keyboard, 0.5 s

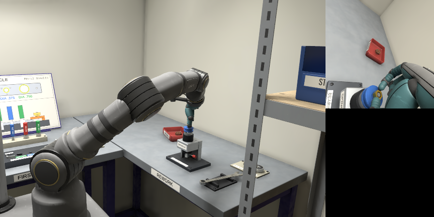R 111 324 1044, 0 100 -2, 8 2 100, 8, tips 14 24 90, 15 52 90, 6 37 53. Base. Camera 466, 1 24 97, 100 -4 0

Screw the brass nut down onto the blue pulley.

> w2 q7 x8 thumb 1 7 -2 index 0 -6 -2 middle 0 -1 3
